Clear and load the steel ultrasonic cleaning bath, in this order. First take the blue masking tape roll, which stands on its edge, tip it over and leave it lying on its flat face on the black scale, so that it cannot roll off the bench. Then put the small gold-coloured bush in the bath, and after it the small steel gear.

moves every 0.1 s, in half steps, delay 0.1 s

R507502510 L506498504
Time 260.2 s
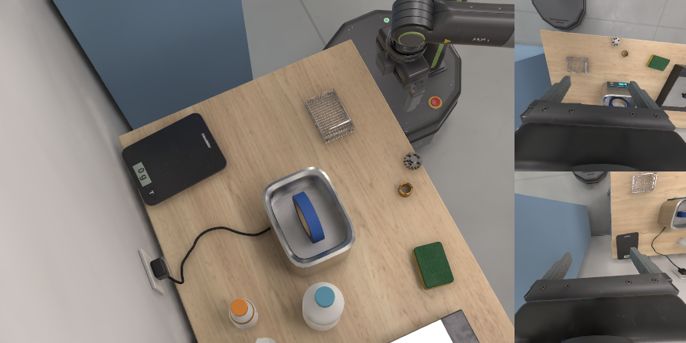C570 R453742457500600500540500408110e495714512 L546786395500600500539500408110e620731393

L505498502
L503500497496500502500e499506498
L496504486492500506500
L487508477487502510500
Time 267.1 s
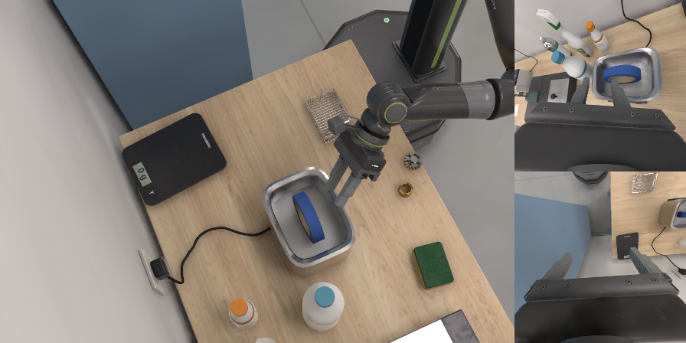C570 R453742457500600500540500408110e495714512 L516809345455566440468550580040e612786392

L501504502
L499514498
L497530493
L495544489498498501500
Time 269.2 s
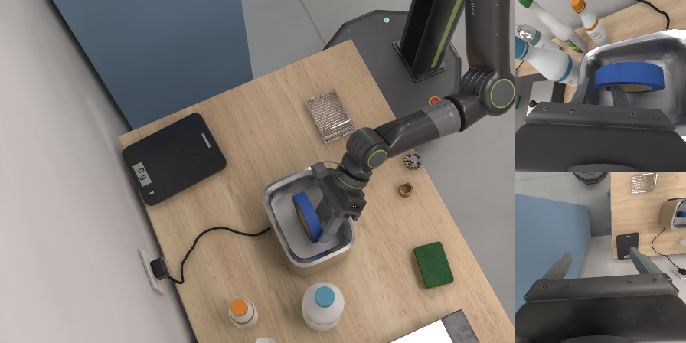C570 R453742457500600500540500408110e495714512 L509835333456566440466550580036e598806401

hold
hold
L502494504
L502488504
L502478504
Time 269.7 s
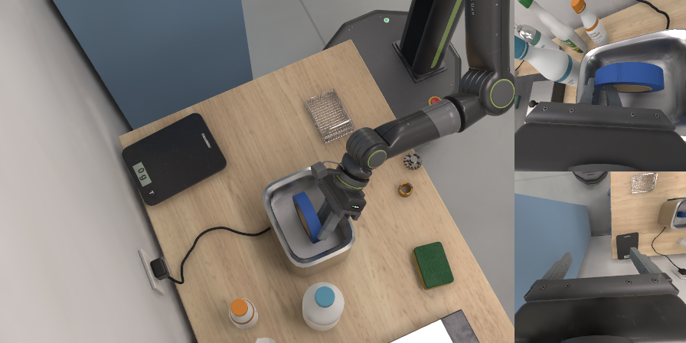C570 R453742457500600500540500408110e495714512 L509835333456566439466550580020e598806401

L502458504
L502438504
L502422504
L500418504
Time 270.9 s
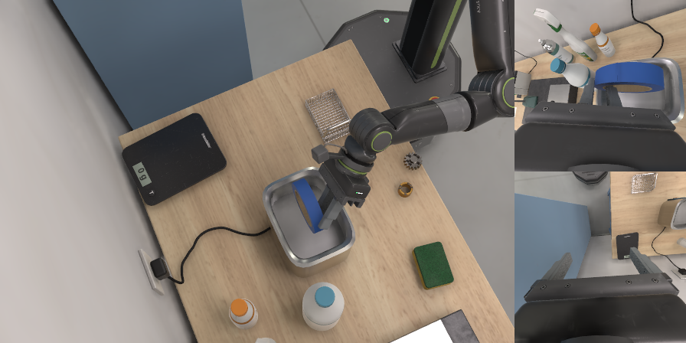C570 R453742457500600500540500408110e495714512 L508813333456566439465549580020e599795394

L471498528515484524500
L463498534522478529500
L456498540526472534500
L454496543529472535500
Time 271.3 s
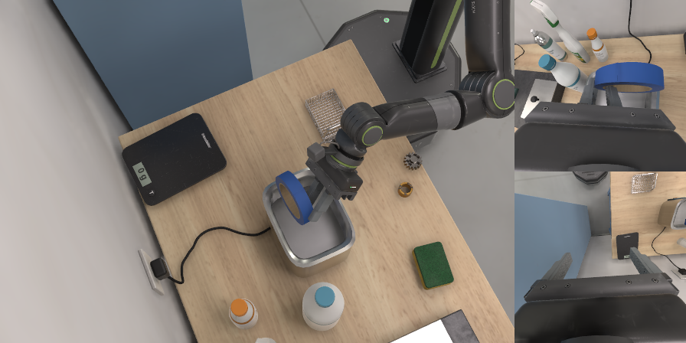C570 R453742457500600500540500408110e495714512 L502813338453566442448532579020e594798395

L454496543531472534500
L454496543532472536500
L454498543534472535500
L453496541533472533500
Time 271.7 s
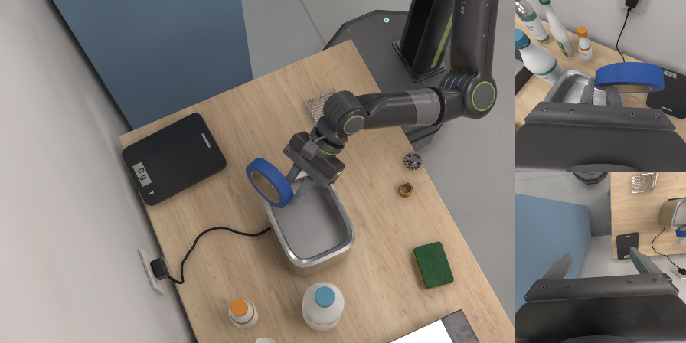C570 R453742457500600500540500408110e495714512 L491813347447566446427497568020e586803398

L453496541534472531500
L454496543536472532500
L454498543536472532500
L454498543536470530500
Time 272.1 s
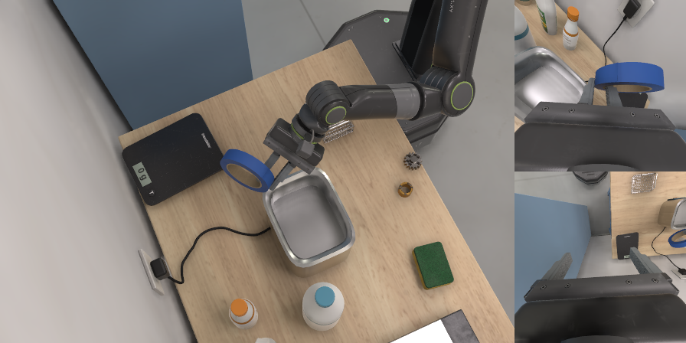C570 R453742457500600500540500408110e495714512 L480813356442566452419462546020e576807402

L454496543537472529500
L454496543537472529500
L454496543538472526500
L454498543540472526500
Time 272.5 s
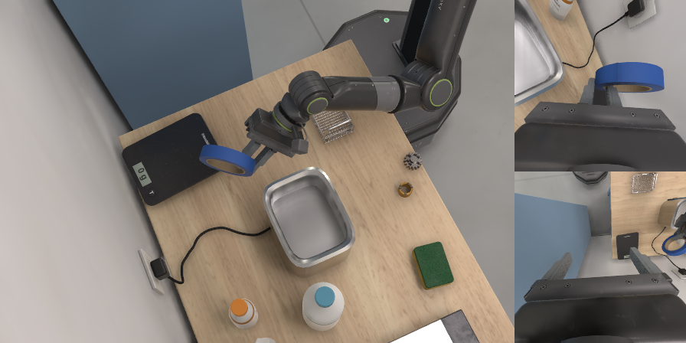C570 R453742457500600500540500408110e495714512 L470813364437565457424436513020e567810408

L454496543540472526500
L454496543539472524500
L454496543539472524500
L455498542541472523500
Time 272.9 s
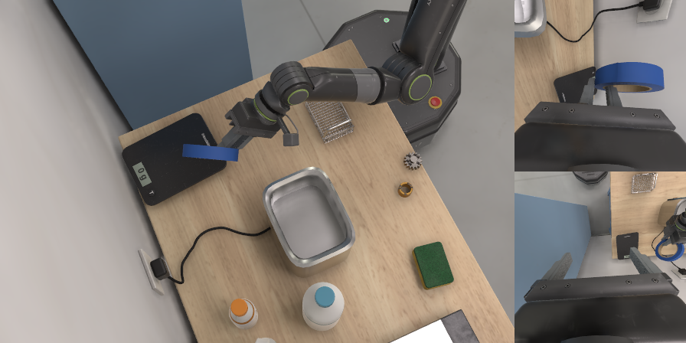C570 R453742457500600500540500408110e495714512 L459813373434565464439425476020e557812413

L455498542543472522500
L454498543542472520500
L454502543541472519500
L455518542543474518500
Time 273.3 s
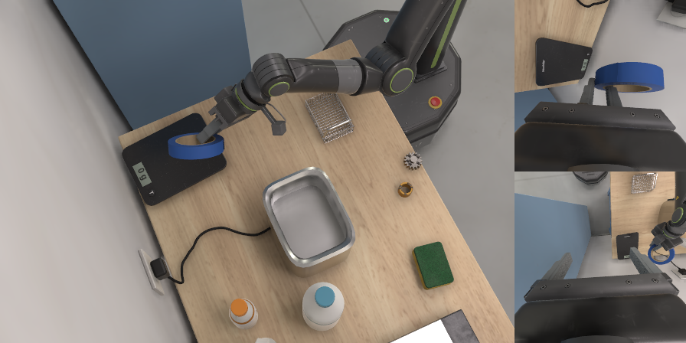C570 R453742457500600500540500408110e495714512 L448814382430565470461430440020e549812419

L455534542543474518500
L457552541542474516500
L457566541542474516500
L459578541543474513500
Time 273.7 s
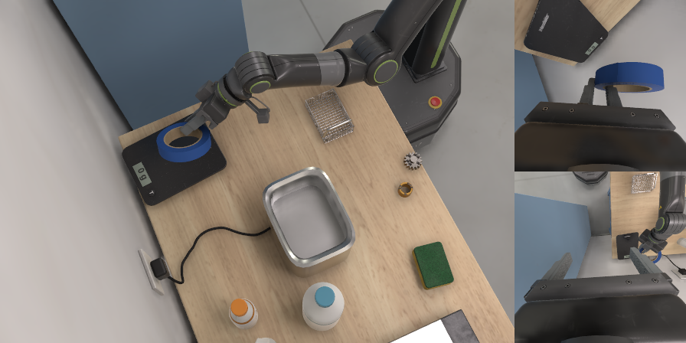C570 R453742457500600500540500408110e495714512 L438822390427565477483451414020e542813426

L459584541543474511500
L460584538540474510500
L465582534535478510500
L473578528529482506500
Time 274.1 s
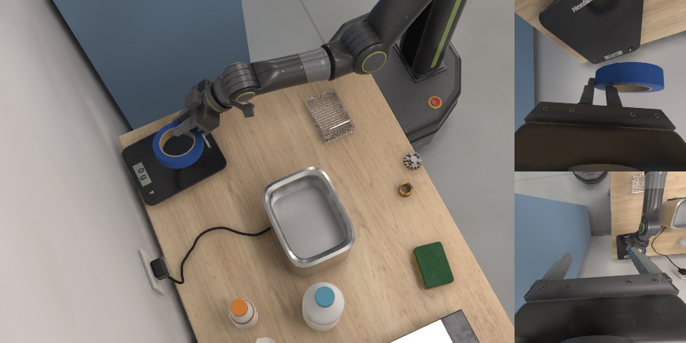C570 R453742457500600500540500408110e495714512 L428840398426565483506481402020e537815434

L483570521522486505500
L492556512512492503500
L499544507
L502528504
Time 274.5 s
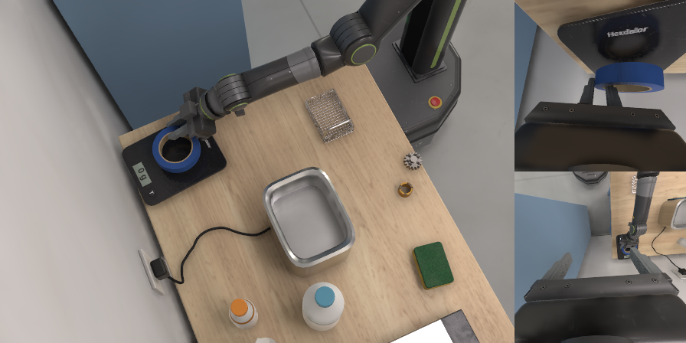C570 R453742457500600500540500408110e495714512 L423857403424564487516499401020e533813437

L503516503
L505508502500500500500
L504502505500500500516
hold
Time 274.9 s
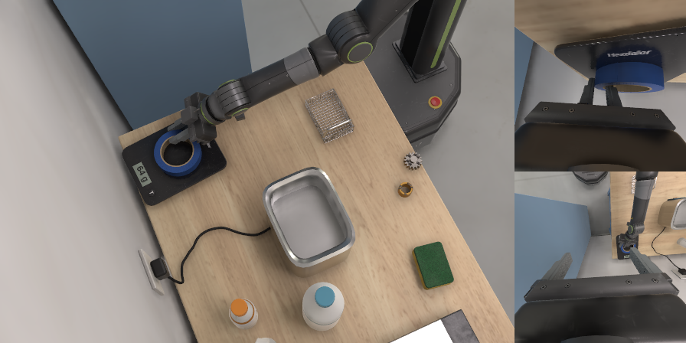C570 R453742457500600500540500408110e495714512 L422862403424564487516500401020e531811438

hold
hold
hold
hold
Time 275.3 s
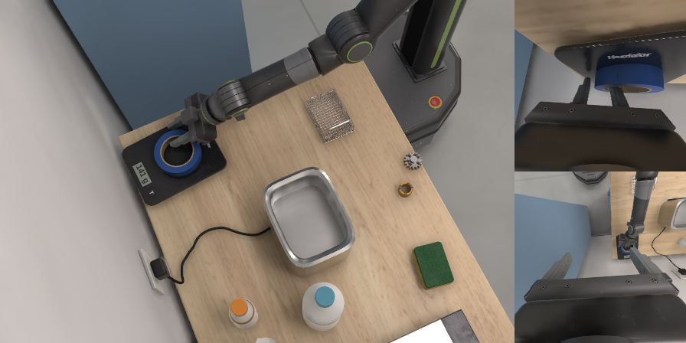C570 R453742457500600500540500408110e495714512 L423862403425564487517500401036e531811438

hold
hold
hold
hold
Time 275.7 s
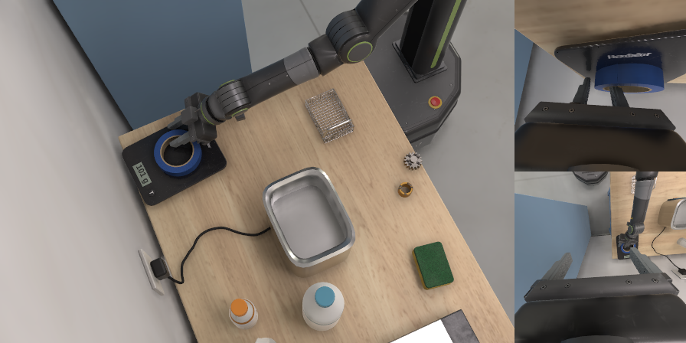C570 R453742457500600500540500408110e495714512 L423862403425564487517500401036e531811438

L506496504
L506494504
hold
hold
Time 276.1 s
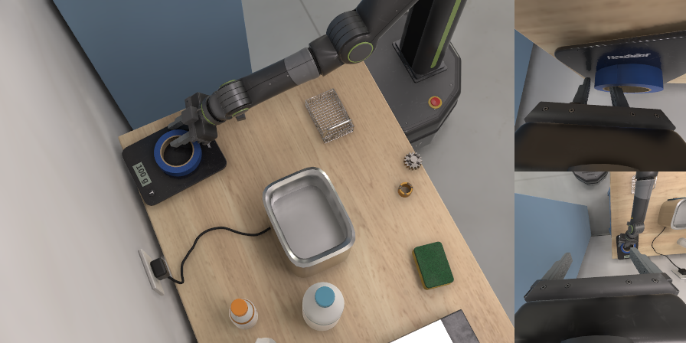C570 R453742457500600500540500408110e495714512 L423862403425564487517500401036e532812438

hold
L504488505
L507476506
L513462505
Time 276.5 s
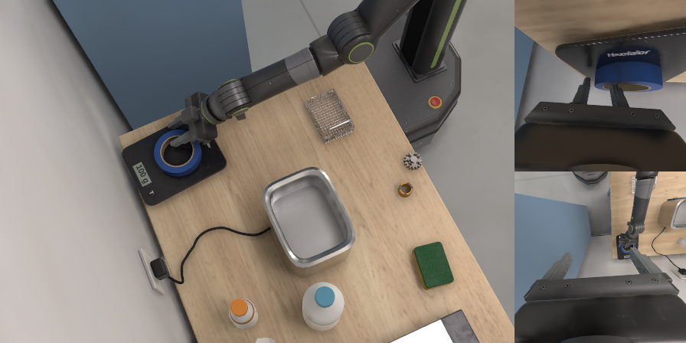C570 R453742457500600500540500408110e495714512 L423861403425564487517500401036e532812438

L521448503496502500522
L537438499488506497500
L552432494480512494500
L567430487471518489500
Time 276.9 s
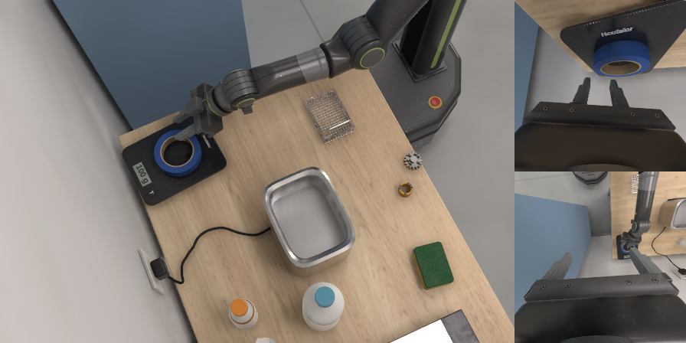C570 R453742457500600500540500408110e495714512 L429849402425565485513493401036e538817437

L578432482465522485500
L586436481462524484500
L589440477459526483500
L590448476459528481500
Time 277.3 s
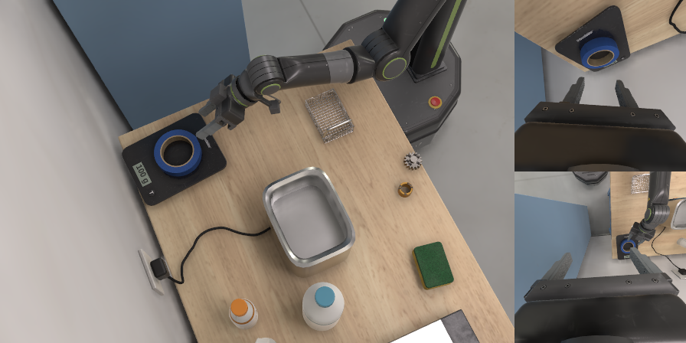C570 R453742457500600500540500408110e495714512 L447835398429568480495467406058e550822432

L593462477460528479500
L597478476460530479500
L598488475459532477500
L603496475460532474500
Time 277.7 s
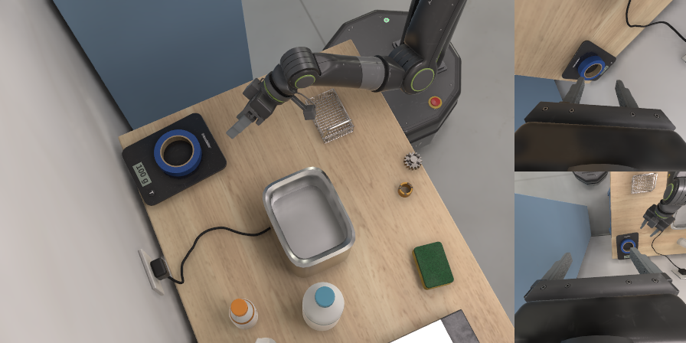C570 R453742457500600500540500408110e495714512 L467828392435571473469443424058e564824424

L603498475462534474500
L602500473462534474500
L602500473463534473500
L603500475465536472500
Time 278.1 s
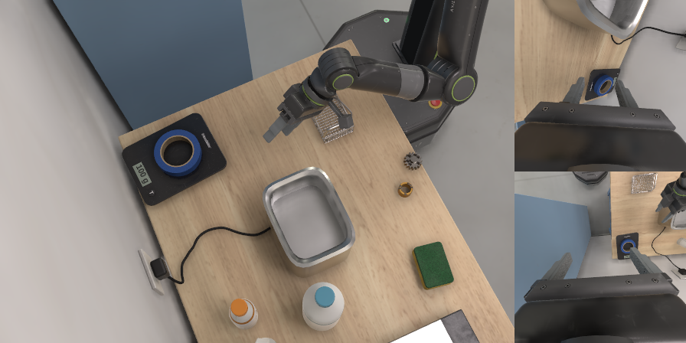C570 R453742457500600500540500408110e495714512 L490828386442574467441433455058e584822415

L601498476467536471500
L603498475468536468500
L603500475469536470500
L601502476472536471500
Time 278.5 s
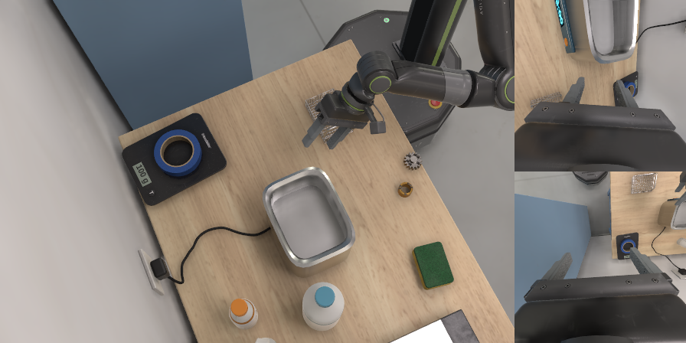C570 R453742457500600500540500408110e495714512 L513828380449578463419442491058e607809405

L599508477473534470500
L596520478475534470500
L590536481478534471500
L586552481479532474500
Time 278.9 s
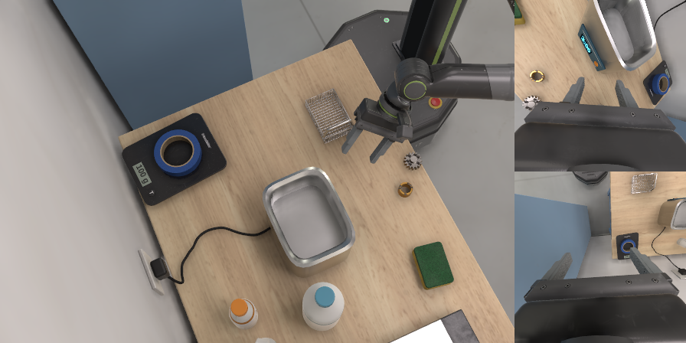C570 R454742457500600500540500408110e495714512 L534832374457581460410464524058e629785399

L582564482482530475500
L580572483484528474500
L578574482485528476500
L570566486486526480500
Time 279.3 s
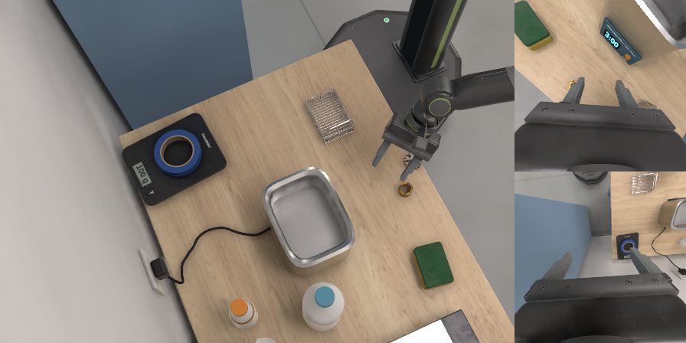C570 R453742457500600500540500408110e495714512 L551847370463583458413486548058e640778402

L560554488490522483500
L542538492493516485500
L527522497496510491500
L512508501
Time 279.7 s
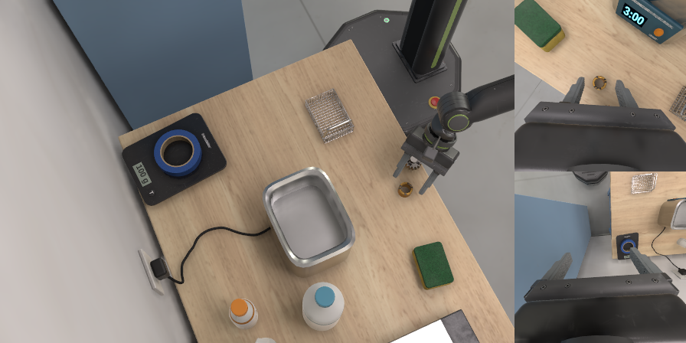C570 R454742457500600500540500408110e495714512 L563858367467584458421499561058e646782408

L503500503
hold
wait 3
L499498503
hold
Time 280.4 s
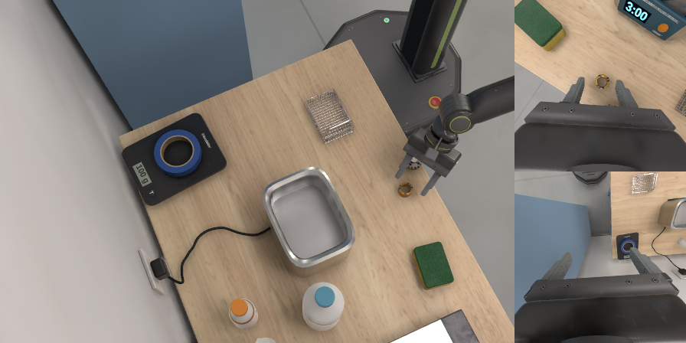C570 R453742457500600500540500408110e495714512 L564859367467584458421500562058e646782409

L501498502
hold
hold
L501500502
L498506501
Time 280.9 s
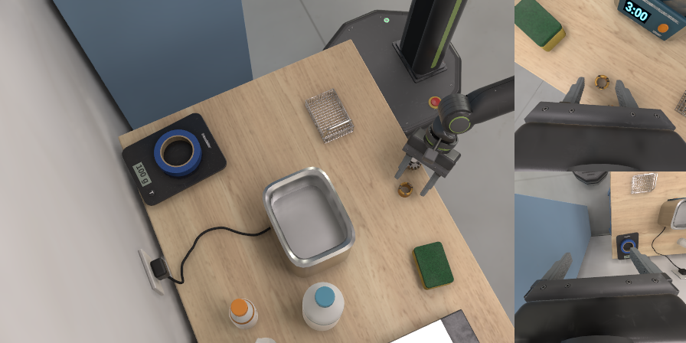C570 R453742457500600500540500408110e495714512 L563859367467584458421500562058e646783409

L496514500
L495520498
L495522498
L496520500
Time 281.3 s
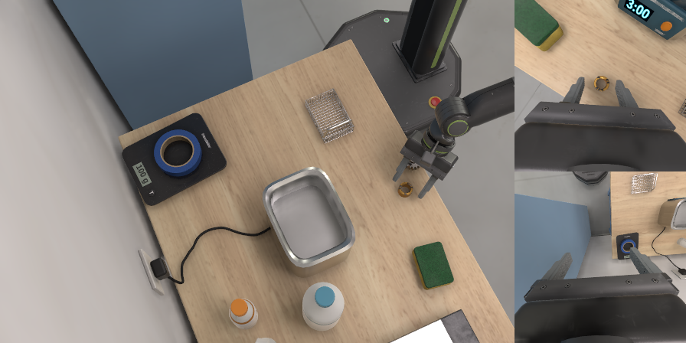C570 R453742457500600500540500408110e495714512 L562863366467584458421500562058e645788411

L496516502
L498508501
L501502502
hold
